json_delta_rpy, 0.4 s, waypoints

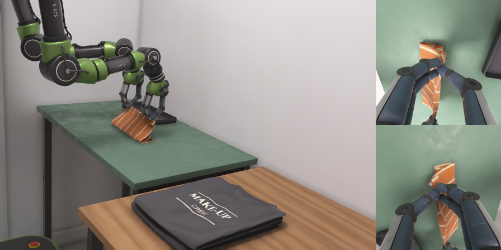R 506 -193 95, -16 1 -99, -98 8 16, 0, tips 0 -6 146, 12 5 147, -12 5 147. L 513 -1 96, -16 0 -99, 99 -3 -16, 0, tips 0 6 145, 12 -5 146, -12 -5 147. Base. Camera -342 -1498 534, 60 75 -28, 80 -60 10

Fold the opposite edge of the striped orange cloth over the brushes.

{"right": {"position": {"x": 29.5, "y": -0.9, "z": -61.0}, "rotation": {"roll": 0.1, "pitch": 5.1, "yaw": -0.2}, "thumb": {"thumb_x": 0.0, "thumb_y": 14.4, "thumb_z": -6.8}, "index": {"index_x": 0.0, "index_y": -11.0, "index_z": -5.0}, "middle": {"middle_x": 0.0, "middle_y": -11.4, "middle_z": -5.1}}, "left": {"position": {"x": 30.6, "y": -0.1, "z": -61.3}, "rotation": {"roll": 0.1, "pitch": 5.3, "yaw": 0.0}, "thumb": {"thumb_x": 0.0, "thumb_y": -14.0, "thumb_z": -6.7}, "index": {"index_x": 0.0, "index_y": 10.7, "index_z": -4.6}, "middle": {"middle_x": 0.0, "middle_y": 11.0, "middle_z": -4.9}}, "base": {"forward": 0.3, "left": 0.1, "turn_left": 0.0}}
